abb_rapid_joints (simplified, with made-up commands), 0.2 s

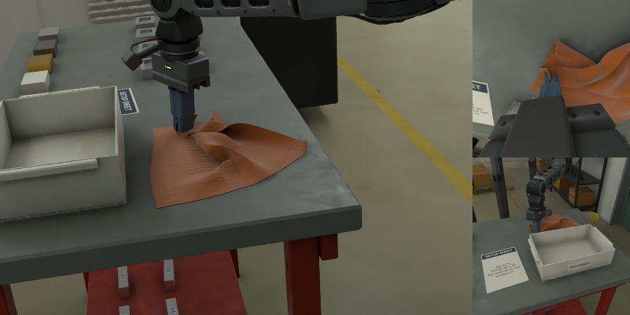R joints 37 84 92 52 -85 -81 101, 654 -639 878, 2 -6 -100, 18 98 -6, 2. Torso joints 301. Camera 1514 144 1345, -71 -56 -42, -59 81 -8
MoveAbsJ [36.6,84.0,92.0,52.2,-85.3,-81.2,101.3], v10, fine, tool0;
g_MoveTo 1.9;
Set_torso [300.6];

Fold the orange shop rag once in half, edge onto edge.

MoveAbsJ [36.0,84.7,91.6,53.9,-85.5,-82.3,100.5], v50, fine, tool0;
g_MoveTo 0.0;
